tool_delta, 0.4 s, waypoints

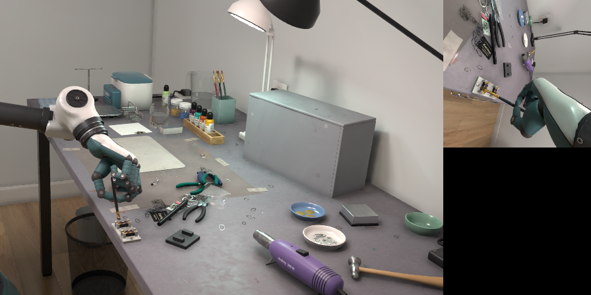R -170 479 1000, 3 77 -64, 100 1 5, 0, tips 17 36 106, 19 53 108, 6 43 71, -9 40 62, -22 39 57. Base. Camera 1313, 3 33 95, 100 -8 0

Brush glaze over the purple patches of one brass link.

R490507512500501500500t500500500i500499499m500500500r500500500l501501500 B500500500
